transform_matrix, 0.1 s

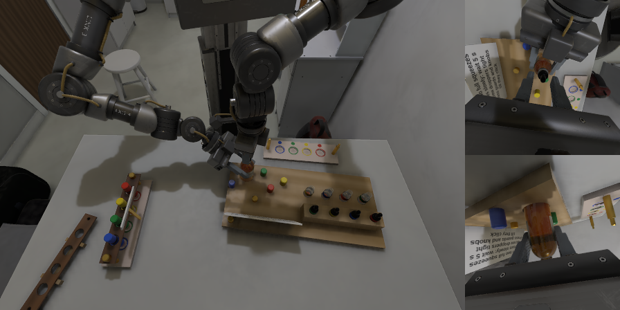R 482 -69 66, 52 67 -53, -79 62 0, 43. L 481 -71 145, 0 0 -100, -84 54 0, 32. Base. Camera 799 -193 666, -53 13 -84, 25 97 -1
right matrix: -0.325 -0.787 0.525 0.482 -0.417 0.617 0.667 -0.069 -0.849 -0.002 -0.528 0.066; gripper: 0.043
left matrix: -0.543 -0.839 0.000 0.481 -0.839 0.543 -0.003 -0.071 0.002 -0.002 -1.000 0.145; gripper: 0.032
base: 0.000 0.000 0.000

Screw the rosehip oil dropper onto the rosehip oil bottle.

right matrix: -0.326 -0.787 0.524 0.482 -0.415 0.617 0.669 -0.068 -0.850 0.000 -0.527 0.066; gripper: 0.033
left matrix: -0.100 -0.995 0.003 0.481 -0.995 0.100 -0.003 -0.072 0.003 -0.003 -1.000 0.143
